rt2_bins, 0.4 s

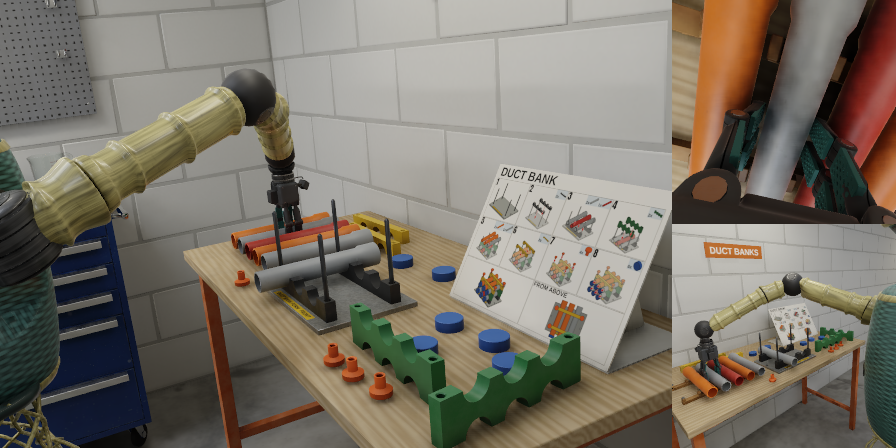R 904 -7 47, 0 0 -100, -41 -91 0, 53. Base. Camera -336 -1294 526, 72 64 -25, 64 -76 -10

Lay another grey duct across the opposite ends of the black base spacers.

0 128 128 127 128 128 128 168 128 128 128
